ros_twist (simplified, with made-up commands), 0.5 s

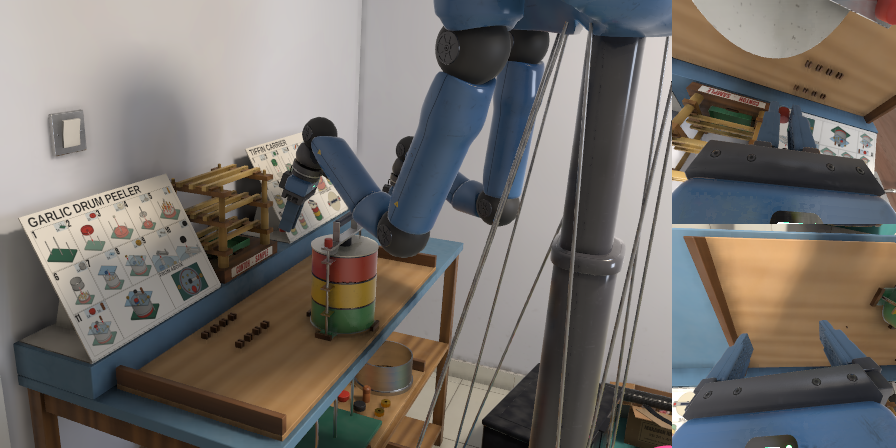R 405 -368 934, 18 4 -98, -20 98 0, 94. L 520 7 1032, 33 3 -94, -14 99 -2, 17. Base. Camera -168 1253 1480, 40 -87 -30, -91 -42 3

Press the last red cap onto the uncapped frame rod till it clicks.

right_twist: {linear: {x: 0.000, y: 0.000, z: 0.000}, angular: {x: 0.00, y: 0.00, z: 0.00}}
right_gripper: {position: 0.094}
left_twist: {linear: {x: -0.120, y: -0.228, z: 0.056}, angular: {x: 0.03, y: -0.06, z: -0.56}}
left_gripper: {position: 0.000}
cmd_vel: {linear: {x: 0.000, y: 0.000}, angular: {z: 0.000}}
